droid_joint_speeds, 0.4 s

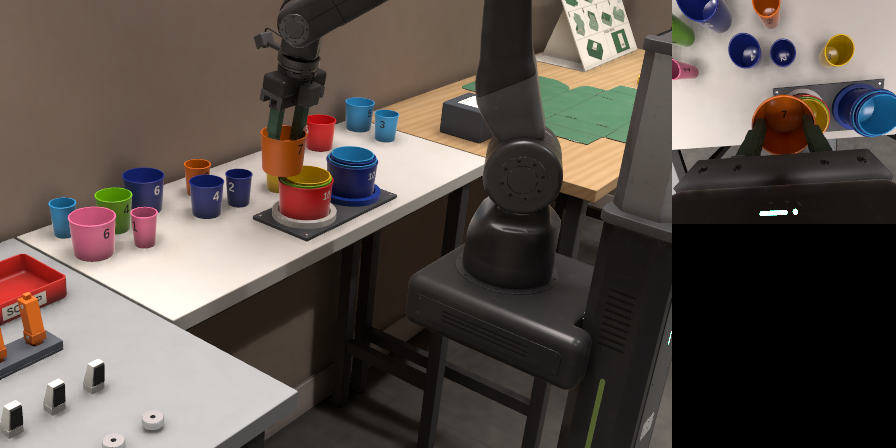R joints -27 19 105 -5 48 29, 453 109 960, 16 1 -99, 1 -100 -1, 50. Torso joints 414. Base. Camera -489 1200 1478, 54 -72 -42, -78 -62 6

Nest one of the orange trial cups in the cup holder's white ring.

[0.18, -0.14, 0.18, 0.03, -0.05, -0.19, 0.51, 0.000, 0.000, 0.000, 0.000]
